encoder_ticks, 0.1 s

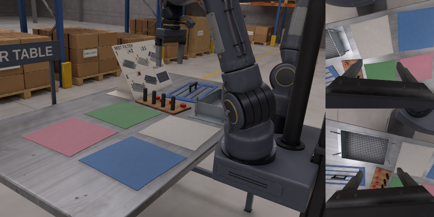R joints -10 1 -5 96 -20 85 -10, 378 -280 306, 0 0 -100, -29 96 0, 94. L joints -35 28 -1 83 -16 82 23, 433 25 281, -1 1 -100, 27 96 0, 94. Torso joints 540. Base. Camera -175 986 491, 52 -79 -33, -83 -56 5
1940,2064,1992,3140,1820,3010,1934,94,1649,2369,2040,2987,1861,2976,2307,94,540,0,0,2048

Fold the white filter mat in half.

1931,2077,2004,3187,1819,2961,1880,92,1671,2360,2056,3041,1852,2931,2226,92,540,0,0,2048
